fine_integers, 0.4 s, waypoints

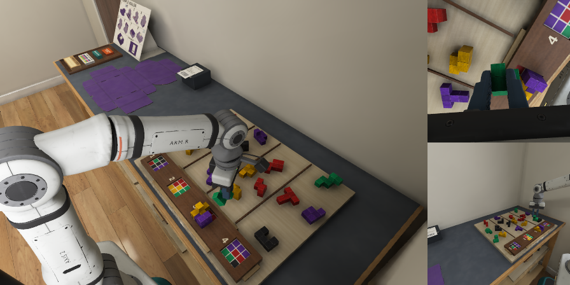R 431 -126 126, -2 2 -100, -95 -31 1, 18. Camera 88 -397 725, 54 49 -69, 62 -78 -6
43072,-12551,12569,-25436,18363,361,1815

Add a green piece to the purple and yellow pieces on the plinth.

39525,-9004,12850,-24446,24547,-6304,1090
